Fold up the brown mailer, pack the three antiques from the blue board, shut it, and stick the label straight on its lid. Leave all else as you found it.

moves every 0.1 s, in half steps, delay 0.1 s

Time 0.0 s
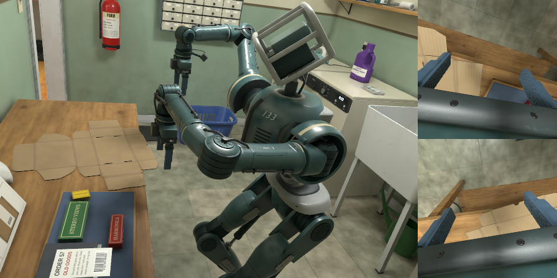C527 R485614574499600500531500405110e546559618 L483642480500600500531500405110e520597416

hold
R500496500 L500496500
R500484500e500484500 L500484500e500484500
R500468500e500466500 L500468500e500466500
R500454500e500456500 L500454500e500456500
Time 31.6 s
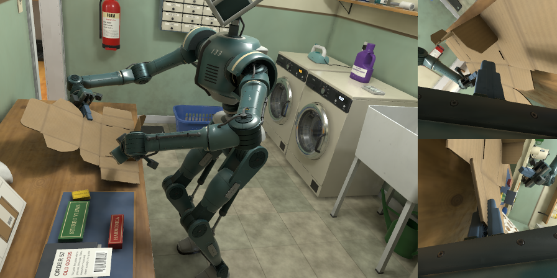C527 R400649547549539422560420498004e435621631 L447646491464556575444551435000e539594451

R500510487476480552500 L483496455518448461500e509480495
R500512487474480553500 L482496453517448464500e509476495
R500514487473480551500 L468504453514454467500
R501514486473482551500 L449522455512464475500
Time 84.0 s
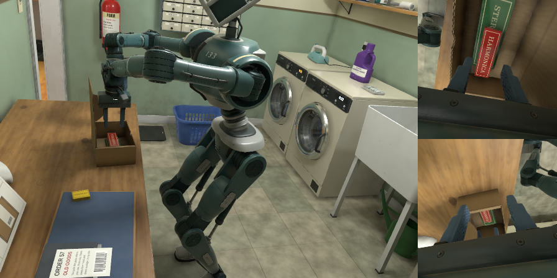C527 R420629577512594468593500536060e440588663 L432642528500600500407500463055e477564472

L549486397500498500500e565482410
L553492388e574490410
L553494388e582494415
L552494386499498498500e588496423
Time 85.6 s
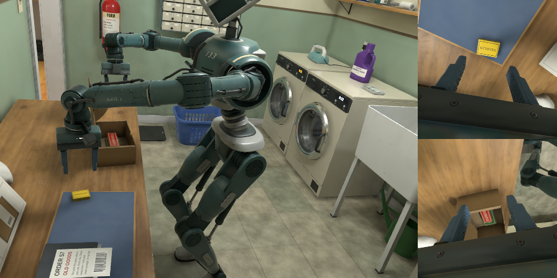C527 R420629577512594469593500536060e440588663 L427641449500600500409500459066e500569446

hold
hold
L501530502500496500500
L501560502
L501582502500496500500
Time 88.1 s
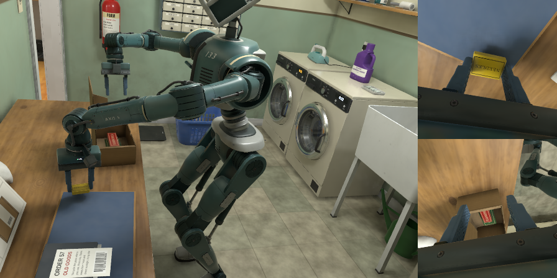C527 R420629577512594469593500537060e440588663 L427653451500600500410499457047e498575446

L514406547502502499500e518444495
L541432560502504499500e535452486
L568464568
L587490574499502498500
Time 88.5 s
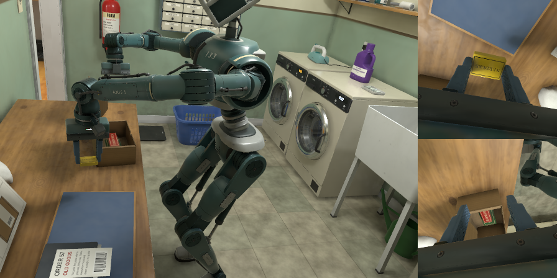C527 R420629577512594468593500537060e440588663 L434637463499600500409499459047e505564443

L588504584499502498500
L575506594502504499500e520486494
L539508606
L499508616502504499500
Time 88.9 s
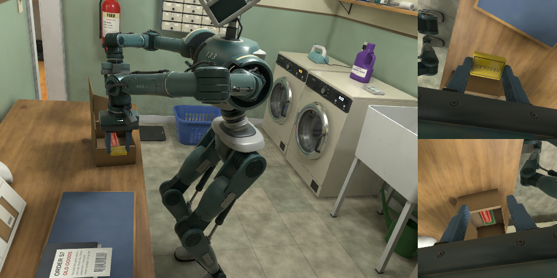C527 R420629577512594469593500537060e440588663 L449638482499600500408499461047e509561442

L469508619
L452508614502502499500e409498567
L450514602500502500500e417502570
L457526584e430512565
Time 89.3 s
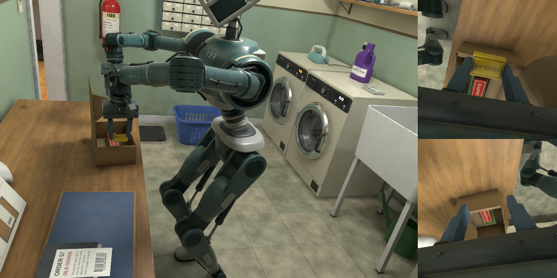C527 R420629577512594469593500536060e440588663 L440640506500600500407500462047e490561456

L476556552501502502500e454530541
L489582522e474542519
L497580504
L499564498
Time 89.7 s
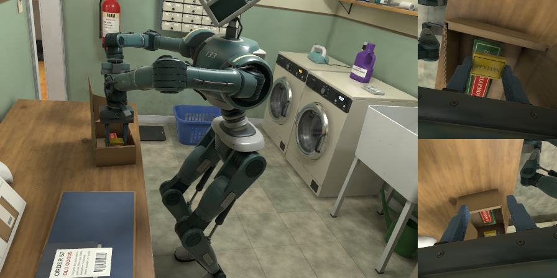C527 R420629576512594469593500537060e440588663 L437655513500600500407500463047e483569462

L499548498500500500500
L499538498
L502522499
hold
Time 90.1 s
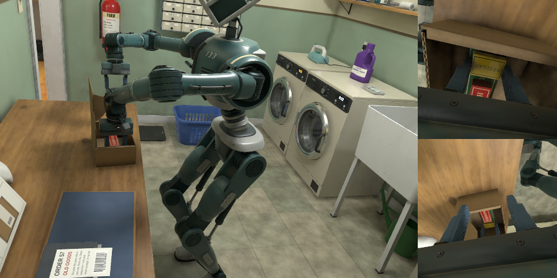C527 R420629577512594469593500536060e440588663 L437663513500600500407500463047e481574463

L500500500
hold
L500500500500500500510
L500500500500500500508
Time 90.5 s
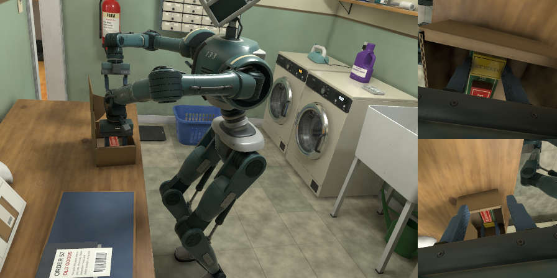C527 R420629577512594469593500536060e440588663 L437663513500600500407500463050e481574463

hold
hold
L500494500
L500470500
R500502496 L500442500e511462492
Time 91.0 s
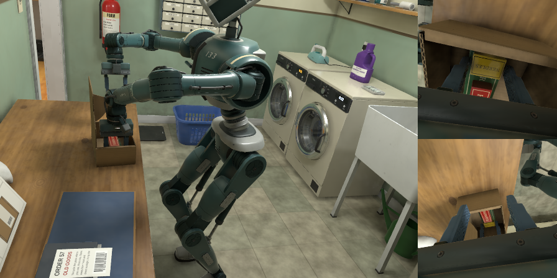C527 R420629577512594469593500536060e440588663 L437660513500600500407500463055e482573462

R499516473 L502412499501500502500e518446488
R498536446 L505400493505502504500e531446477
R497554418 L518422465519504515500e572470432
R495564403 L531452440537506526500e621502392
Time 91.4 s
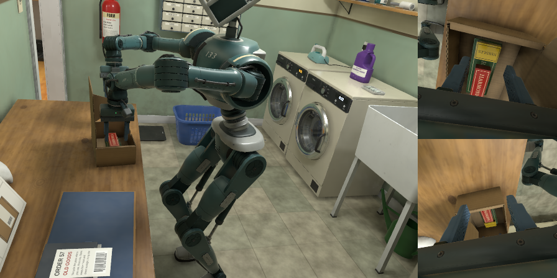C527 R420634569513594469593500537060e435591654 L438643512496600503407498464055e490563455

R498558420 L539474425548510535500e658526384
R499546448 L541482424550510539465e674548402
R499538473 L526482422551510541500e669566430
R500536487 L506480418551510541500e641580458
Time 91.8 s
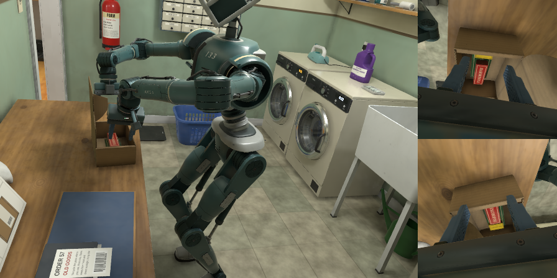C527 R419646554513594469593499537060e431597643 L446637497473589538407485467055e526572434

R500524491 L474482414548508538500
R499518498500500500500 L446486416541508535500
L413488431527506524500
R500518500 L394494450513502511500
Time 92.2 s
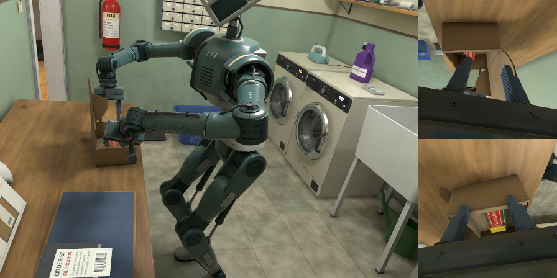C527 R419648553512594467593500536059e431598643 L438633479455562565411472465039e533584433

L404498490e410510519
L429502533500500500529e428498518
L466500555500500496500
L502500558502500487500
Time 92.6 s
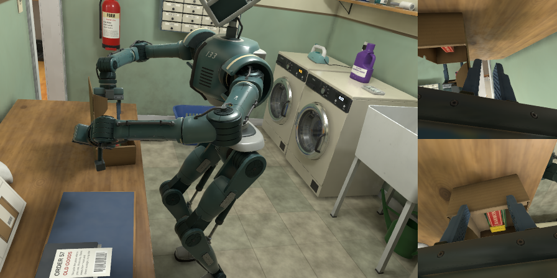C527 R419648553513594467593500536059e431598643 L421633481455559567411472465031e519586436

L521500561507500478500
L528502569512500471500
L514506585513502468500
L490502583511500474500e448492521
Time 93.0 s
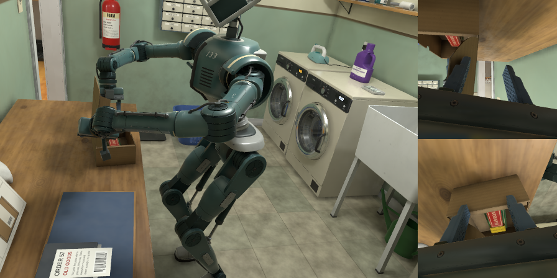C527 R419648553512594467593500536060e431598643 L425633495466561571407491464054e515584437

L474498571508500482500e445492525
L469500555504500491460e450496525
L477502533501500497460e472500515
L489502513500498500460e491498505
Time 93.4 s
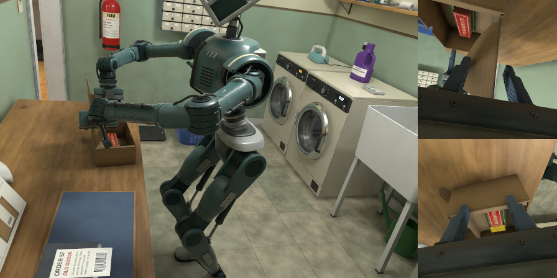C527 R419648553513594467593500536060e431598643 L421633507472562573407500464039e505583442

L496500502501498502461
L497502499500500500500
hold
hold
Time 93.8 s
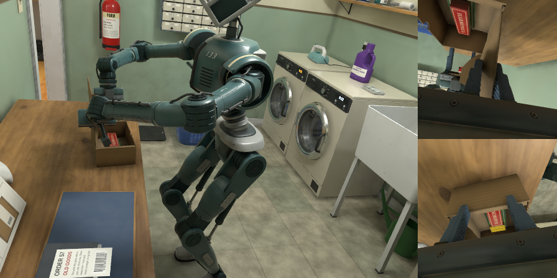C527 R419648553513594467593500536060e431598643 L420633507471562573407500463010e505583442

hold
hold
hold
L496502497499498503512
hold
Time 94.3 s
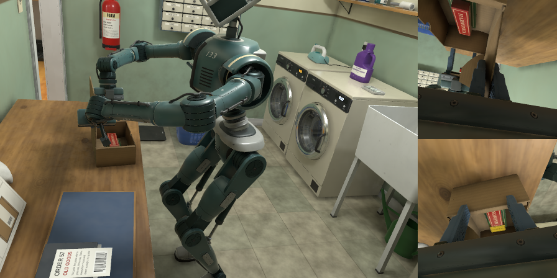C527 R419648553513594467593500536060e431598643 L421633507472562574407501464008e505583442

L496502497500498500500
hold
L499500498
L505488484
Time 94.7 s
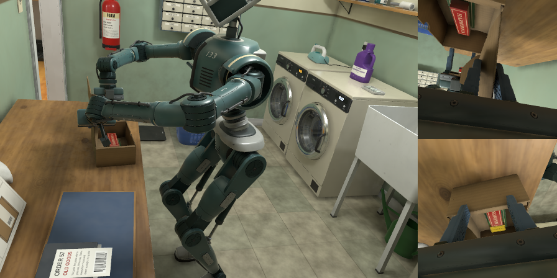C527 R419648553513594467593500536060e431598643 L420633507471562573407500464021e505583442

L514470463500500500524
L524446444496498500500
L530424434490498498500e551454477
L527402449472498495500e536418490
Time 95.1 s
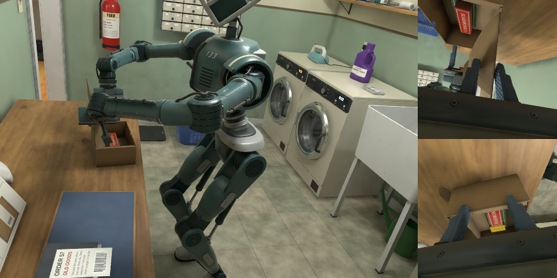C527 R419648553513594467593500537060e431598643 L424624498470563572407499463034e513577438

L521384475451496490500
L502386512437494488500
L484406543430492488500
L463440574430492488500e408378608
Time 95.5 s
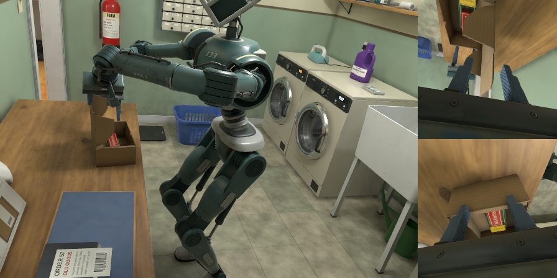C527 R419648553512594467593500536060e431598643 L427601495473586543408491461045e509553445

L447470596434492488500e391396645
L445488593445494491500e401432646
L456494574459496495500e428462625
L474496544476498497500
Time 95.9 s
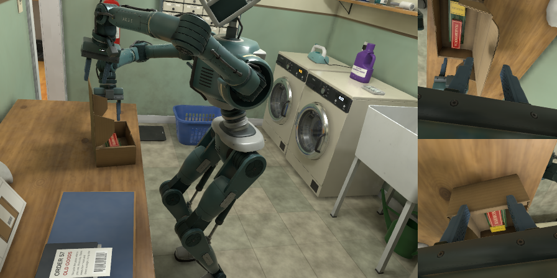C527 R419648553513594467593500537060e431598642 L417594514479598500409481463045e489537474

L489500517
hold
L499502498500500500500
hold
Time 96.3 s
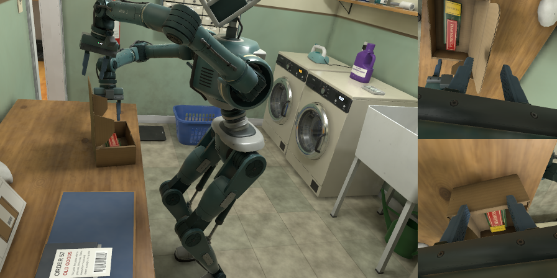C527 R419648553513594467593500537060e431598643 L415594518480598492409479464045e487536478

hold
L495514498503500496500
L489532497506498490500
L488552495507498483500
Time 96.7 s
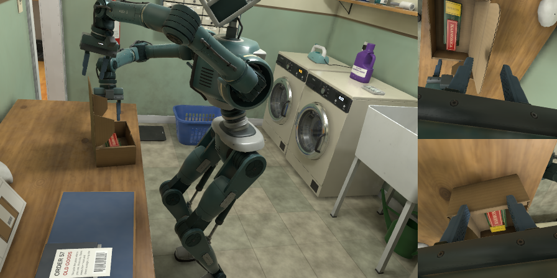C527 R419648553513594467593500536060e431598643 L415595518482598493409481464045e485539478

L492564498507500480492
L497562499507500483500
L497552499506500486460e482528505
L497532499504500491500
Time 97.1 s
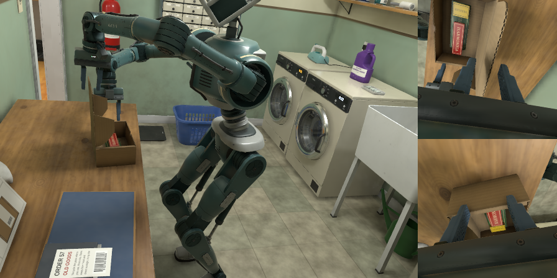C527 R419648553513594467593500537060e431598643 L414608517495600498408495462032e479547479

L497514499
L499504498
hold
hold
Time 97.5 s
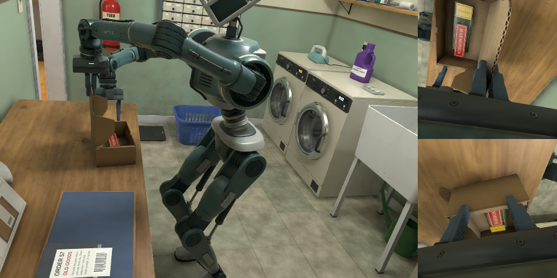C527 R419648553513594467593500536060e431598643 L414610517498600499407498462003e479548479

hold
L496502497496500509500
L496502497490500524500
L497504499482500539500
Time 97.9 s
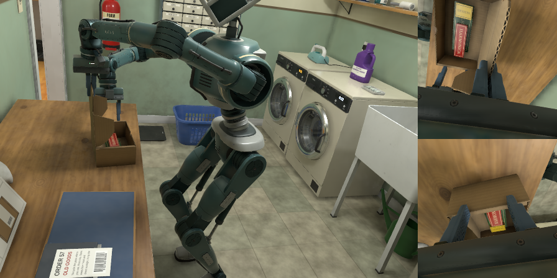C527 R419648553513594467593500537060e431598643 L414611517493600498408493463002e481546478

L496506497477498553500e537446494
L496508497474498562500
L496510497471498565500
L494514497471498563500
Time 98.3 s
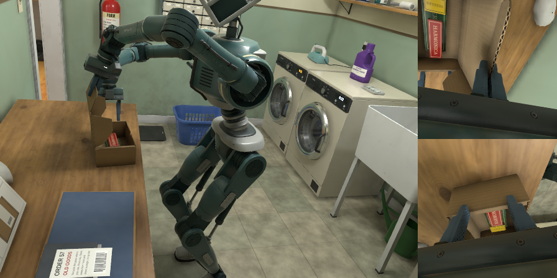C527 R419648553513594467593500536060e431598642 L414611517455588482419452467003e488534478

L494516497472498563500
L493518495472498563500
L490520494472498563500e449544545
L487520493473498560500e435584523
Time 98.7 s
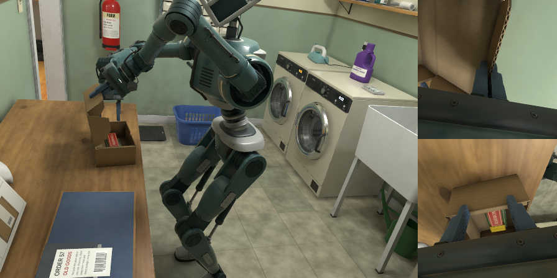C527 R419648552513594467593500536060e431598642 L414614517420551469453414481002e483535489

L487520493474498562500e432614509
L485522492474496562500e438624515
L485522492474496562500e450628518
L487518493478496553500e467616511
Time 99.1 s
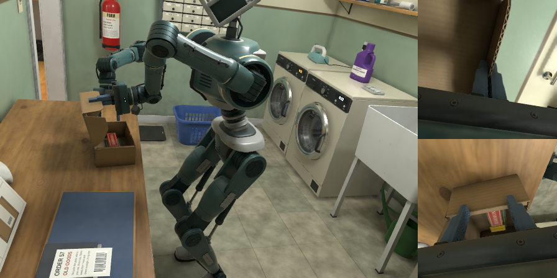C527 R419648552512594467593500536060e431598642 L412618516407503464497400499002e470560492

L490514494485496540500e482592501
L494510497492496523500e492556502
Le497526499
L496504497499496503500
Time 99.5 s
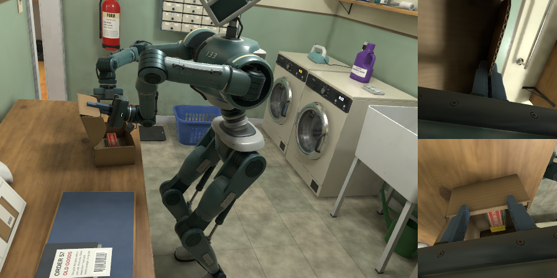C527 R419648552512594467593500536060e431598642 L410620516410476465523403509002e468572492

L496504497500496500500
hold
L497502499500500500500
hold
hold
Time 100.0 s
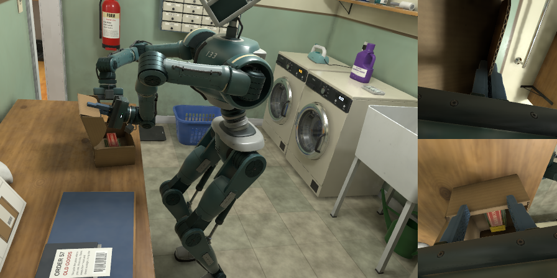C527 R419648552512594467593500536060e431598642 L411620516410475465523403509002e468573492

hold
hold
L497502499500500500522
hold
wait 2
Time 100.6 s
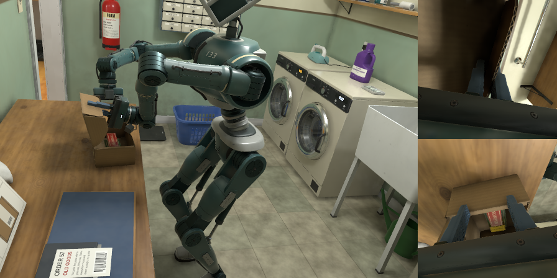C527 R419648552512593467593501536060e431598642 L411620516410475465523403509020e468572492

hold
hold
L510502502502496492516
L535496511507496483500e508496468
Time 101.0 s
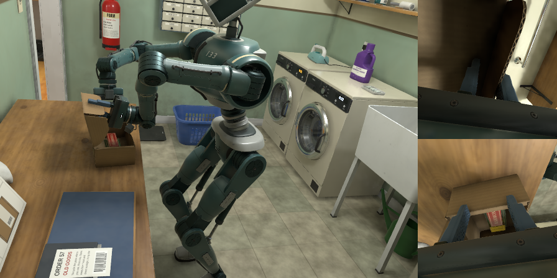C527 R419648552512594467593500536060e431598642 L411620516410475465523403509024e468572492

L565488524512498471500e511484462
L594480536518498457500e513464470
L601472541522498447532e515442481
L587462535523500442500e524426478
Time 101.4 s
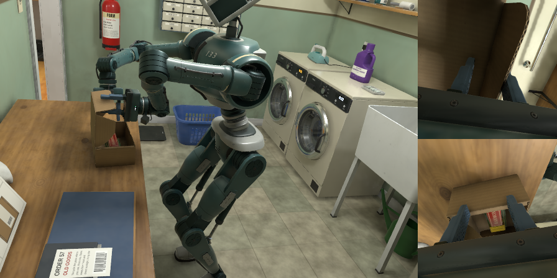C527 R419648552512593467593501536060e431598642 L427616523407504463497400498045e471565485

L557448522523500438500e544402463
L522432507525498432500e568394436
L490426494528498430500e576424421
L463434486531500431500e559478420
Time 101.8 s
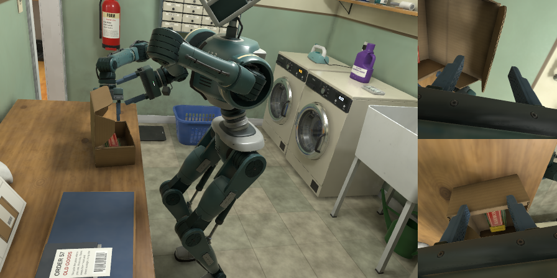C527 R419648552512593467593501536060e431598642 L437604526421551467452414481072e483546473

L438452477529502435500e528516446
L418474469527502440500
L408496463522502447500
L407522462516502462500
